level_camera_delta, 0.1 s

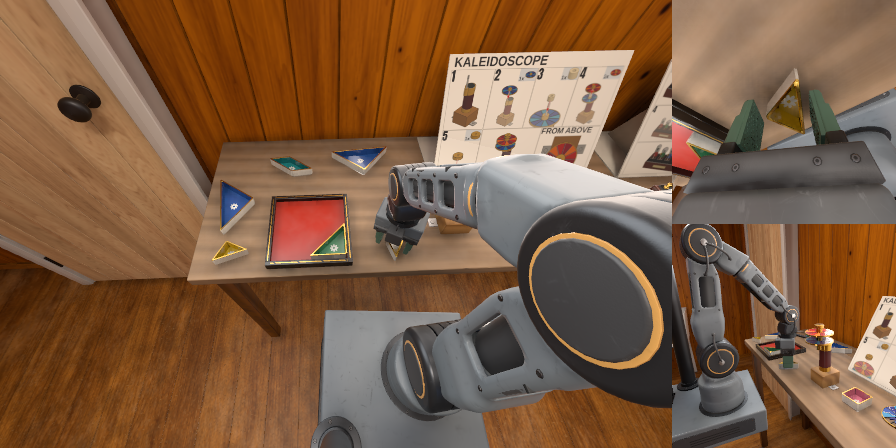R 133 540 306, 1 100 -1, 90 -1 -44, 54. Base. Head 1 57. Camera 568, 0 84 54, 100 0 0

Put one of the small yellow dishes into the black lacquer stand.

R500499500500500500460 B500500500
